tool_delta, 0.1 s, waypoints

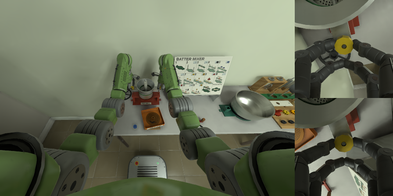R 117 620 540, 0 100 0, 31 0 95, 22, tips 17 -19 146, 18 20 146, -18 5 141, -18 -4 141. L -143 619 546, 0 100 0, -27 0 -96, 22, tips 19 19 146, 18 -19 146, -18 -4 141, -18 5 141. Base. Head 0 55. Camera 810, 0 82 57, 100 0 0

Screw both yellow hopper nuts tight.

R501498498500500517485t502533481i497452468m500471480r500529480 L499497499501500518486t499466481i501546470m500530479r500470478 B500500500 E500500
